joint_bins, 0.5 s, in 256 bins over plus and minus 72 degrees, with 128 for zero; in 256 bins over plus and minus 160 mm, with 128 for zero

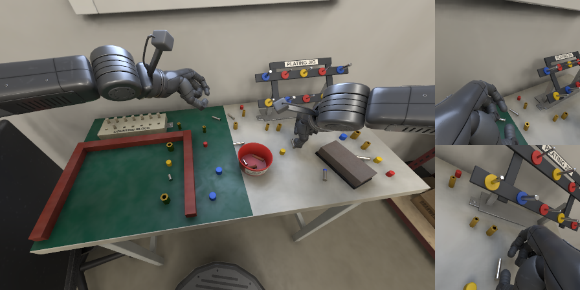R joints 128 42 -122 115 65 -65 89, 533 -181 20, 0 0 -100, 99 -16 0, 11, tips 17 28 106, 17 66 108, 7 43 74, -10 40 66, -22 38 59. L joints 123 53 -106 116 71 -36 94, 542 85 137, 8 -68 -73, -100 -5 -6, 11, tips 17 -29 106, 18 -66 108, 6 -44 74, -10 -40 66, -21 -39 59. Torso joints 180. Base. Camera 160 10 407, 64 9 -76, 12 -99 -2

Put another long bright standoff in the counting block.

124 142 130 116 168 167 21 31 128 128 128 128 128 128 128 128 128 128 128 128 128 128 128 128 128 128 128 128 128 128 29 128 128 128 128 128 128 128 128 128 128 128 128 128 128 128 128 128 128 128
